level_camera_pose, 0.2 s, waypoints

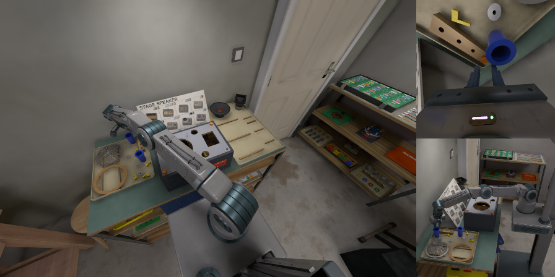R -468 680 618, 10 96 27, -94 0 34, 26. Base. Camera 1599, 0 77 64, 100 0 0
R383670405510596527406500534026 B500500500

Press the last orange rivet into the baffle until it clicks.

R383673404509596526406500534026
